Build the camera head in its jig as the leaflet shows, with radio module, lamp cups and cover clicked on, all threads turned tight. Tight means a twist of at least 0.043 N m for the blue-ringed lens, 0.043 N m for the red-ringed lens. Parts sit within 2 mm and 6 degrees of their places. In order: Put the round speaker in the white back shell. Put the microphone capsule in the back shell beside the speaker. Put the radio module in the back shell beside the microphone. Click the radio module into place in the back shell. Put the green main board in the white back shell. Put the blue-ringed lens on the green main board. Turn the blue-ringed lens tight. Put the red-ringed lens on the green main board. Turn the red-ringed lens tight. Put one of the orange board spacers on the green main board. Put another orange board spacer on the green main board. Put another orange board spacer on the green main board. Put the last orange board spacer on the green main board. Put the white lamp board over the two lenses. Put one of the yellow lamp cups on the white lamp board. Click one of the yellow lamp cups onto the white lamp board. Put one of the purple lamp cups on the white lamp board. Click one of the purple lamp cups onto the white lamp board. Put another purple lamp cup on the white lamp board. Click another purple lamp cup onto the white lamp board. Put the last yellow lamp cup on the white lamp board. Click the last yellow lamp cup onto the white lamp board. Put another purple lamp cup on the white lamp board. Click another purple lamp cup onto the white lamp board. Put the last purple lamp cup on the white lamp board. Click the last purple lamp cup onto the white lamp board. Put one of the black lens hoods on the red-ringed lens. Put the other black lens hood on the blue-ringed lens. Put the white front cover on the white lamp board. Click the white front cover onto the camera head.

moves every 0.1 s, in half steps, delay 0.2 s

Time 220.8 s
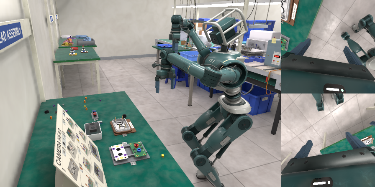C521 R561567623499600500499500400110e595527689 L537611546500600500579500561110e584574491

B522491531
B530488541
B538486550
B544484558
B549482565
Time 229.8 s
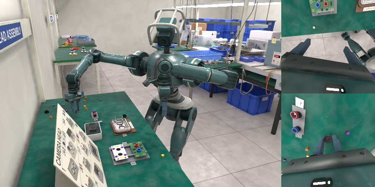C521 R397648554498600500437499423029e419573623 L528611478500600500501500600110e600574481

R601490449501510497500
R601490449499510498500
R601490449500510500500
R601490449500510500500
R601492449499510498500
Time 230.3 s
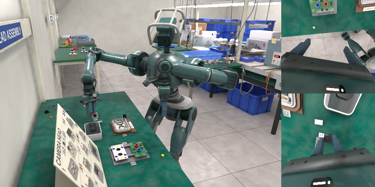C521 R427645539499600500429499429029e422568612 L527611478500600500501500600110e600574481

R601492449499510498500e530482434
R602492451500510500500e537480429
R601490449500510500500e541484429
R597494451500510500500
R586504456499510498500
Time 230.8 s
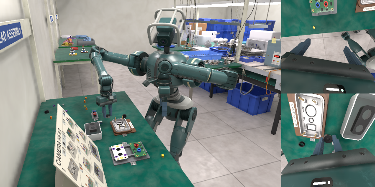C521 R454643526498600500423499436029e429564594 L527611478500600500501500600110e600574481

R572514464499508498500
R545528477
R524538489500502500500
R507538496
R502532499
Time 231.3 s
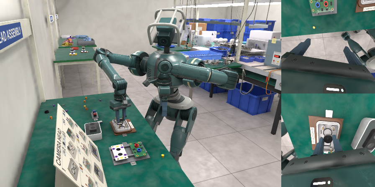C521 R472647516499600500419499442029e439565579 L528611478500600500501500600110e600574481

R500518500
hold
hold
R500500500
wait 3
R500506500501500502500
R497510499502500503500
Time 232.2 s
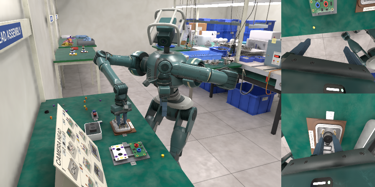C521 R472652516499600500419499442029e439568576 L527611478500600500501500600110e600574481

R497512499
R500510500
R500508500
R500508500
R500508500
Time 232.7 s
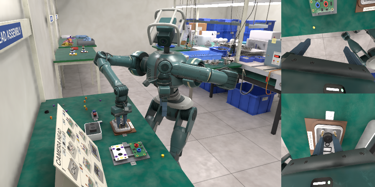C521 R472654516497600501419498442029e440569575 L527611478500600500501500600110e600574481

R500508500
hold
hold
R500504500501500502505
hold
hold
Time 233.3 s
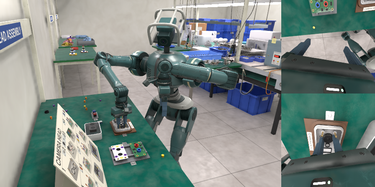C521 R472656516497600501419498442029e440570575 L528611478500600500501500600110e600574481

hold
R500502500
R500488500
R501470502500500500489
R498454501
R495448503
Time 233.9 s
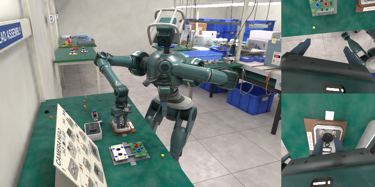C521 R472654516497600501419498442034e441570575 L527611478500600500501500600110e600574481

R482456512e490472524
R466468528e480474538
R444480545e463484556
R425490557501500497500e454492572
R415500564
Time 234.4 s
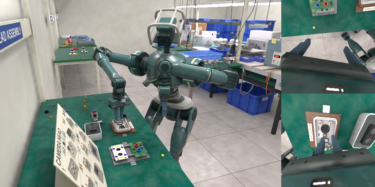C521 R467643520497600501419498442023e438563581 L528611478500600500501500600110e600574481

R412506566
R412506566
R412504566
R413506568
R413506568e480508581
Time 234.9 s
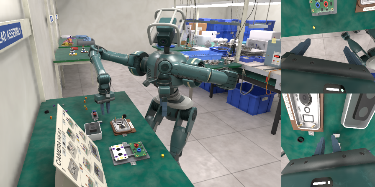C521 R444644537498600501419499442023e426563602 L527611478500600500501500600110e600574481

R414506565500498500500e483520582
R413504564e484534583
R412506566e489534577
R412506566e496522570
R415506567e499528563
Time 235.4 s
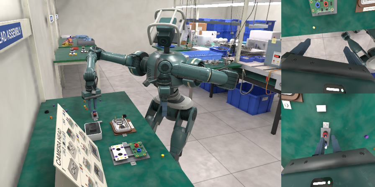C521 R421645555498600501419499441023e420569624 L527611478500600500501500600110e600574481

R412506566500500500500e502532564
R412506566
R412506566
R414506565
R412506566
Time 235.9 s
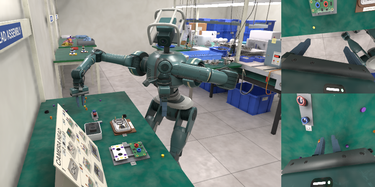C521 R398647572499600501419500441023e420576641 L527611478500600500501500600110e600574481

R412504566
R415506567
R415508567498500501500e502502506
R415510564
R426514555
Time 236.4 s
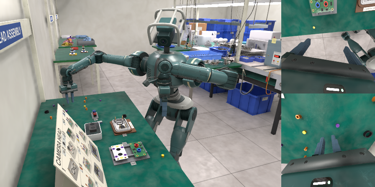C521 R375648590499600501419500441023e421580648 L527611478500600500501500600110e600574481

R441524542
R463526527
R481524515
R493514504
hold
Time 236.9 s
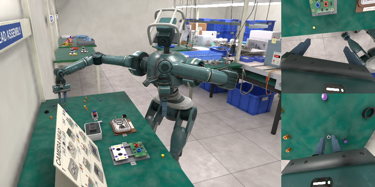C521 R360653602499600500419499441023e420582645 L527611478500600500501500600110e600574481

hold
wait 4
R500508500
R499514498
R499514498501498497500
R499510498
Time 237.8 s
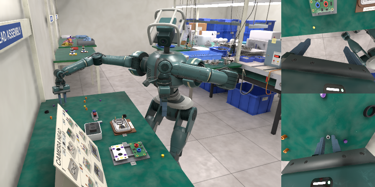C521 R360655602499600500419499441023e420583644 L527611478500600500501500600110e600574481

R500508500500500500500
R500508500
hold
hold
hold
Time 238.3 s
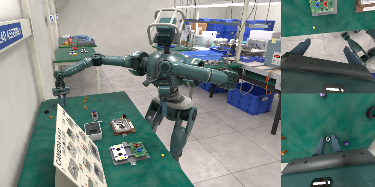C521 R359658602499600501420500441023e419584643 L527611478500600500501500600110e600574481

R500500500500500500487
hold
hold
hold
R503492498
R507480496
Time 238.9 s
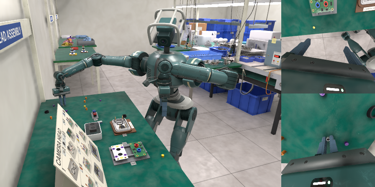C521 R359658602499600501419500441011e419584643 L527611478500600500501500600110e600574481

R522470485
R542466469
R565470454
R582478443
R590484437e504488509
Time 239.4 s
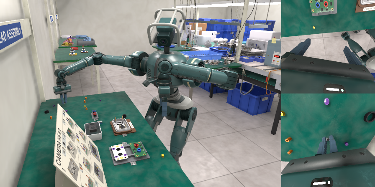C521 R364653599499600500419500441011e420582646 L527611478500600500501500600110e600574481

R592486433e501486497
R592488433e499488491
R593490435e497486481
R592488433
R592488433
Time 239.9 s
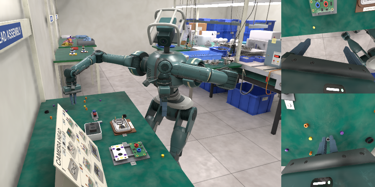C521 R387648582499600500419499441011e421579648 L527611478500600500501500600110e600574481

R593488435
R592488436499498498500
R591488434e496478440
R592488433e499474433
R592488433e501476427
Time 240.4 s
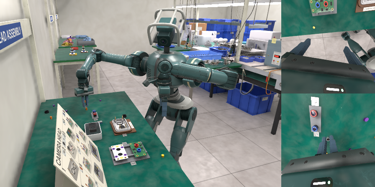C521 R412645565499600500420499440011e419575638 L527611478500600500501500600110e600574481

R593488435e505480422
R591490434e510480418
R591490434
R591488434
R592490436
